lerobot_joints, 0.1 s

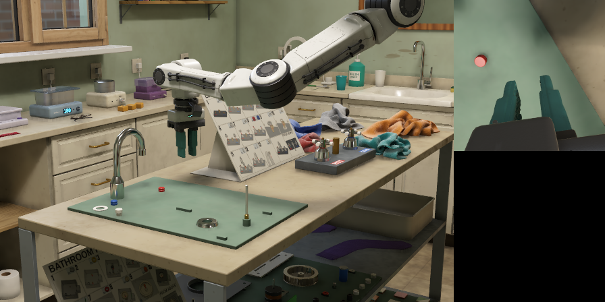R joints -42 58 74 73 -55 -94 15, 879 13 115, 0 -1 -100, -64 -77 0, 25. Torso joints 585. Base. Camera 272 1689 529, 27 -94 -23, -96 -28 0
{"j1.pos": -41.5, "j2.pos": 58.2, "j3.pos": 73.9, "j4.pos": 72.5, "j5.pos": -55.2, "j6.pos": -93.6, "j7.pos": 14.8, "grip.pos": 26, "t1.pos": 584.7, "forward.pos": 0.0, "left.pos": 0.0, "turn_left.pos": 0.0}

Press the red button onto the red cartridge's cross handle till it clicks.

{"j1.pos": -40.2, "j2.pos": 58.0, "j3.pos": 71.3, "j4.pos": 64.6, "j5.pos": -53.8, "j6.pos": -90.9, "j7.pos": 12.4, "grip.pos": 26, "t1.pos": 584.6, "forward.pos": 0.0, "left.pos": 0.0, "turn_left.pos": 0.0}
